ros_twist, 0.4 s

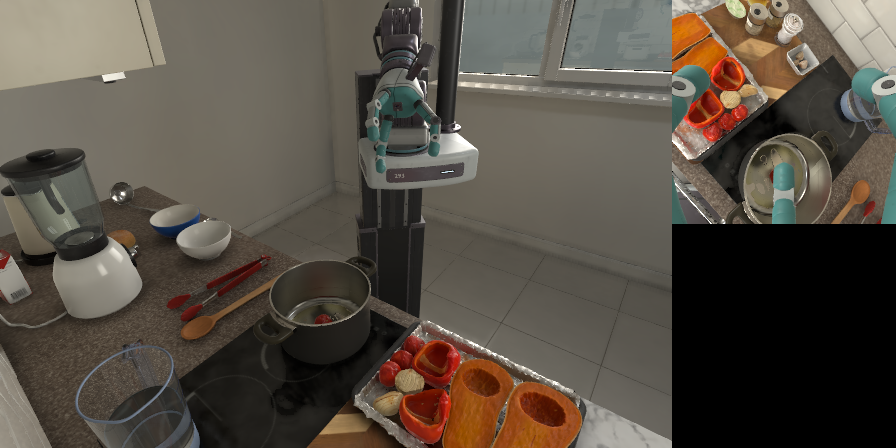R 449 -100 409, 75 -20 -63, -29 -96 -4, 87, tips 0 -53 125, 43 25 125, -42 25 125. Camera 973 -212 591, -87 3 -49, 7 100 -7

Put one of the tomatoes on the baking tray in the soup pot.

twist: {linear: {x: 0.017, y: 0.015, z: -0.231}, angular: {x: -0.04, y: 0.15, z: 0.11}}
gripper: {position: 0.082}
thumb: {thumb_x: 0.000, thumb_y: 0.007, thumb_z: 0.002}
index: {index_x: -0.001, index_y: 0.000, index_z: 0.002}
middle: {middle_x: 0.001, middle_y: 0.000, middle_z: 0.002}
